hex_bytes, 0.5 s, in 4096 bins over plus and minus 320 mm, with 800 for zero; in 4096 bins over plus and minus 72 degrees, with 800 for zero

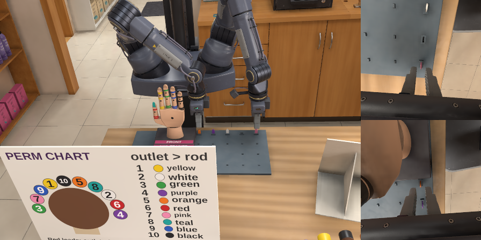R -6 867 1191, 0 100 0, 11 0 99, 16. L 216 874 1166, 0 100 0, 11 0 99, 16. Camera 1737, -5 58 81, 100 9 0

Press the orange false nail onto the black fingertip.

8018018107FC807800DA48077FF801800800800DAB
